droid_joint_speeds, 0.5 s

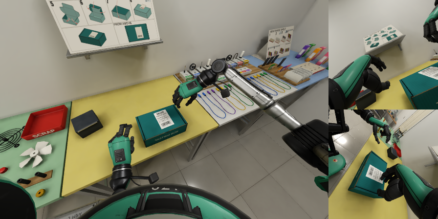R joints 50 39 -48 93 92 -78 -69, 468 -94 1043, 15 9 -98, -24 97 5, 29, tips 15 25 124, 21 69 125, 4 69 125, -12 69 122, -27 72 109. L joints -8 49 -63 131 -85 -82 108, 325 145 1018, 85 6 -52, -50 -21 -84, 39, tips 14 -20 124, 24 -74 125, 6 -74 126, -10 -40 66, -22 -39 60. Torso joints 390. Base. Head 0 48. Camera 85 0 1446, 66 0 -75, 0 -100 0

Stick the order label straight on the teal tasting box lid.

[0.06, 0.06, 0.19, -0.51, 0.27, -0.25, -0.49, 0.49, 0.000, -0.012, 0.000, 0.000, 0.013, 0.000, 0.000, 0.014, 0.000, 0.000, 0.011, 0.000, -0.002, 0.014, 0.000, 0.00, 0.00, 0.00, 0.00, 0.00, 0.00, 0.00, 0.59, 0.000, 0.000, 0.000, 0.000, 0.000, 0.000, 0.000, 0.000, 0.000, 0.000, 0.000, 0.000, 0.000, 0.000, 0.000, 0.000, 0.000, 0.000, 0.000, 0.00, 0.00]
